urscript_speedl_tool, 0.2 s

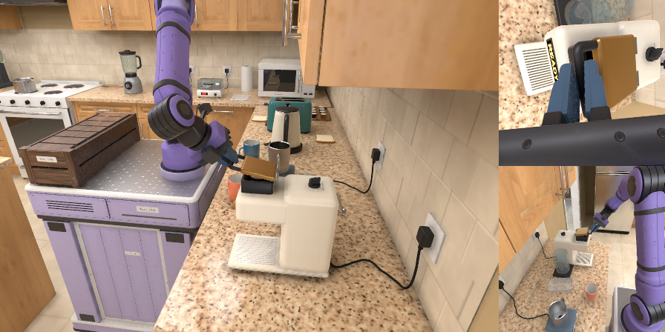R -47 310 694, 61 67 42, 77 -63 -10, 10. Camera 619, 0 43 90, 100 0 0

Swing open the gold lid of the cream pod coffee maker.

speedl(in_tool([0.035, 0.151, -0.061, -0.07, 0.01, -0.05]), a=5)
rq_move(234)
